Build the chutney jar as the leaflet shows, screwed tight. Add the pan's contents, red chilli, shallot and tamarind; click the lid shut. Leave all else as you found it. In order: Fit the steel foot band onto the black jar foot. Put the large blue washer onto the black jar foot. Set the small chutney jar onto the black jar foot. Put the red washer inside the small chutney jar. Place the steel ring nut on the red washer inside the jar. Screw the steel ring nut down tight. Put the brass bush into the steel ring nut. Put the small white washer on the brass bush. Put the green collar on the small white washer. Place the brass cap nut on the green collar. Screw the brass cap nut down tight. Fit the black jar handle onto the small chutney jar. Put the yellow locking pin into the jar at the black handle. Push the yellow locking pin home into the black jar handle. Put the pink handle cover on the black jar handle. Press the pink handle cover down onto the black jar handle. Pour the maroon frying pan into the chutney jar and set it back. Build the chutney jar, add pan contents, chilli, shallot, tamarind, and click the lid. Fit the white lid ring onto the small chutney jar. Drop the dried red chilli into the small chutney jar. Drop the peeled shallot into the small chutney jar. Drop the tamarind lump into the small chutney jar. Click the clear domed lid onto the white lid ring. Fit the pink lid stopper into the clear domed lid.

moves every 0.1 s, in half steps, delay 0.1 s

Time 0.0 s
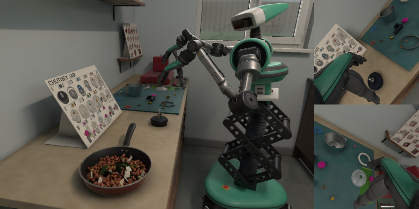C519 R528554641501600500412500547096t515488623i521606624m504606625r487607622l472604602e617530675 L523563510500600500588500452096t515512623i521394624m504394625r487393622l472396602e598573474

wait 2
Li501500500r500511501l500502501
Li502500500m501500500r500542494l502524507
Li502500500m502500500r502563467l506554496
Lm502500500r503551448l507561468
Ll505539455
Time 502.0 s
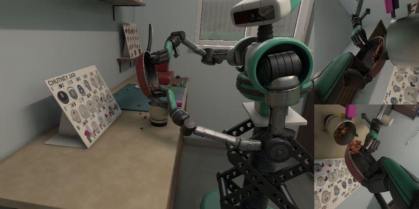C519 R495536518408532476537542417000t515540624i521552626m504552625r488555621l473553608e587536600 L497568477406490531472573438000t516460624i522448626m503448626r488447620l473442609e614600428

hold
hold
R493518509495500488500 L503496510495502490500
R478530524490502477500 L501502518490504481500
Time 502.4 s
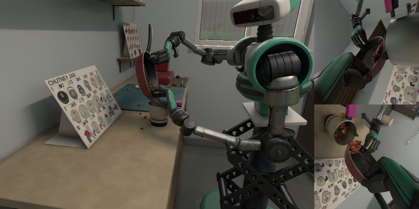C519 R494536518409533476537541417000t515540624i521552626m504552625r488555621l473553608e586536600 L497568478405490531472573438000t516460624i522448626m503448626r488447620l473442609e614600428

R474540530486504471500 L500502520486504475500e473494412
R480544530482504475500 L497498514482506477500
R496542526479506486500 L499492508479508488500
R510534525479508494500 L498486506480510498500
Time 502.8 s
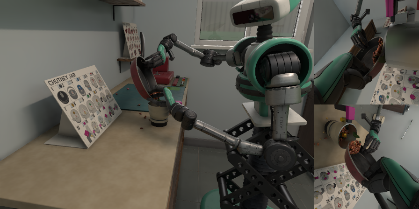C519 R489544525415546474540525412000t515540624i521552626m504552625r488555621l473553608e585539599 L495571481407510534482570430000t516460624i522448626m503448626r488447620l473442609e609598412

R518530523478510500500 L498484506480510502500
R518532521478510502500 L497482506478510504500
R516532521478510502500 L497484506478510504500
R516530519478510502500m501491495r500498499 L497484508478512504500
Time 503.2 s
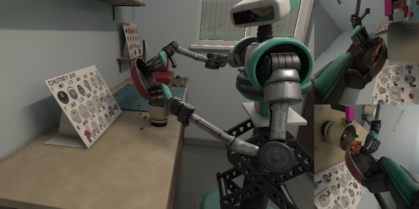C519 R491550531413542474534511406000t515541624i521552626m504552625r488554621l473553608e593544602 L494569483409515539476558422000t516460624i522448626m503448626r488447620l473442609e596591394

R517528517478512502500 L497482508478512504500
R521528516478512504500 L497478508478512504500m501507496
R521526516478510504500 L497476510478512504500
R521524514476510504500e545510508 L497474512478512504500e432414459
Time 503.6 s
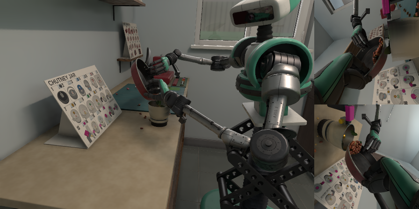C519 R494555535410536475525496403000t515541624i521552626m504552625r488554621l473553608e603547605 L492566485412520544468544416000t516460624i522448626m503448626r488447620l473442609e581577381

R519524514476510504500 L495476512478512504500e442418473
R519524512478510504500 L495476512478512504500e453432484
R517520507480510504500 L497478510482510503500e465454495
R514518505484508503500 L500484506486508503500e478474498
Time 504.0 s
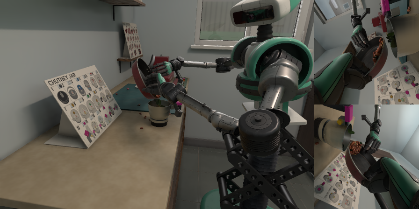C519 R497560539407530477518481404000t515541624i521553626m504552625r488554621l473553608e611550606 L491561488415525547460529413000t516460624i522448626m503448626r488446620l473442609e569561375

Re516520495 L500490504492504503500
R506502498498502500500 L502494502
R504498498r500499500 L504496500500500500500
hold
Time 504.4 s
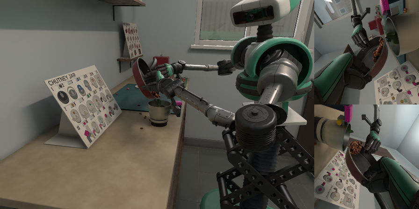C519 R497561539406527478515476404000t516541624i521553626m504552625r488554621l473553608e615554605 L490560488416526548458524413000t516460624i522448626m503448626r488446620l473442609e566557375

hold
hold
hold
R508498499500500506500 L506504502500500504500
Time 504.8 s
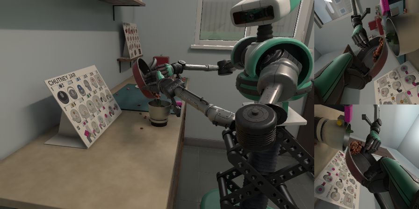C519 R497561540406527478515476404000t516541624i521553626m504552625r488555621l473553608e615554605 L490560488416526548458524413000t516460624i522448626m503448626r488446620l473442609e566557375

R514498501501500512500 L510506501501500510500
R516500503501502516500e523530490 L514504503501500514500
R512500503501502514500e521536486 L510500503501500514500
R490500505501500510500e498538480 L489500507501502510500
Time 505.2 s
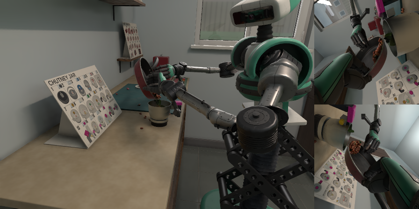C519 R499561540404520479516478404000t515541624i521553626m504552625r488555622l473553608e618557604 L492561489415520548456521413000t516459624i522448626m503448626r488446620l473442609e567559375

R476498506501500508500e482538477 L474500506501502508500
R518500495500500506500e521532482 L516500497500500506500
R565502485498500504500e563526487 L561498487498500506500
R528496494498502506500e522530480 L526492494498500506500
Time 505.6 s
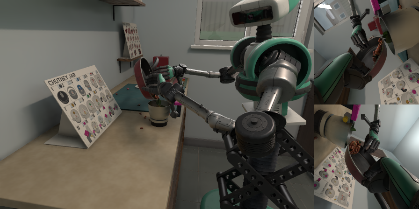C519 R500562541403515479518479404000t515541624i521553626m504552625r488555622l473553608e619565600 L492561489414516549454519413000t516459624i522448626m503448626r488447620l473442609e568563377

R464498505498502506500e464534475 L464494507498500506500
R486502501498500506500e493520487 L484498503498500504500
R547506488498500504500e554502500 L545500490498500502500
R545498488e540500501 L545496490500500504500
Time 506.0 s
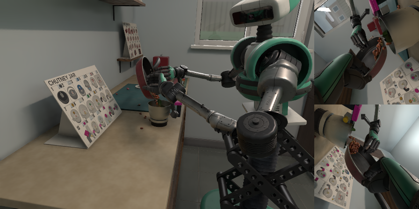C519 R501562541403511479518478404000t516541624i521553626m504552625r488555622l473553608e621571596 L492561489414514549453516413000t516459624i522447626m503448626r488447620l473442609e569563376

R500490498e488502497 L500492500t504464480m502509495
R476498502e476504498 L474500506500500500500
Re490502501
Lm501510494
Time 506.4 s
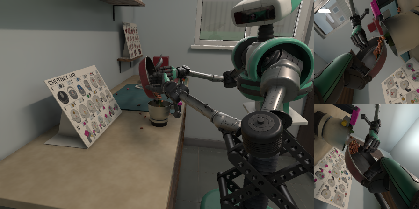C519 R502562540403510480518478404000t515541624i521553626m504552625r488555622l473553608e623571596 L494560489414512549453515413000t516459624i522448626m504448625r488447620l473442609e570562375

hold
hold
hold
hold
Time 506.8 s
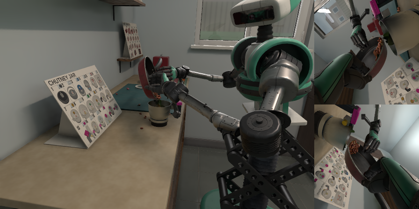C519 R502562540403510480518478404000t515541624i521553626m504552625r488555622l473553608e622571596 L494560489414512549453515413000t516460624i522448626m504448625r488447620l473442609e569562375

hold
hold
hold
hold
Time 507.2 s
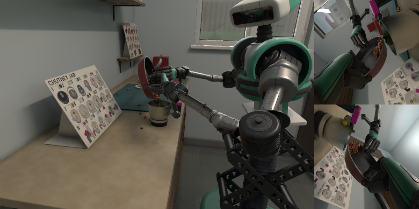C519 R501562540403510480518478404000t515541624i521553626m504552625r488555622l473553608e622571596 L493560489414512549453515413000t516460624i522448626m504448625r488447620l473442609e569562375

hold
hold
hold
hold
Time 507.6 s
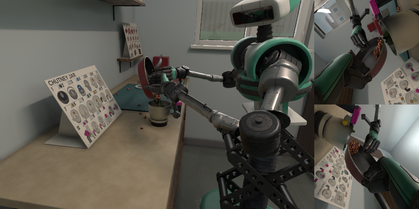C519 R501562540403510480518478404000t515541624i521553626m504552625r488555622l473553608e622571596 L493560489414512549453515413000t516460624i522448626m504448625r488447620l473442609e569562375

hold
hold
hold
hold
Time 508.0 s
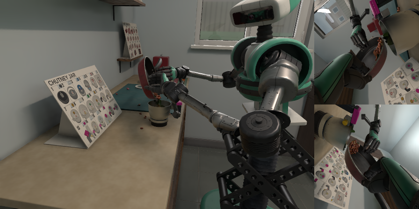C519 R502562540403510480518478404000t515541624i521553626m504552625r488555622l473553608e622571596 L493560489414512549453515413000t516460624i522448626m504448625r488447620l473442609e569562375

hold
Ri498477488r500497499
hold
hold
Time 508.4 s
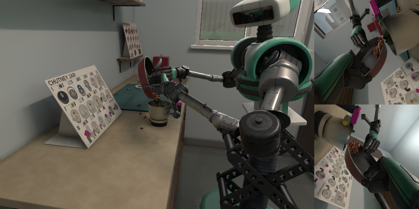C519 R502562540403510480518478404000t515541624i521553626m504552625r488555622l473553608e622571596 L493560489414512549453515413000t516460624i522448626m504448625r488447620l473442609e569562375

hold
hold
hold
hold
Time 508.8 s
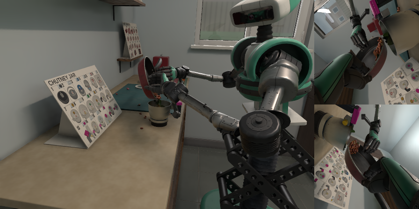C519 R502562540403510480518478404000t516541624i521553626m504552625r487555622l473553608e622571596 L493560489414512549453515413000t516460624i522448626m504448625r488447620l473442609e569562375

hold
hold
hold
hold
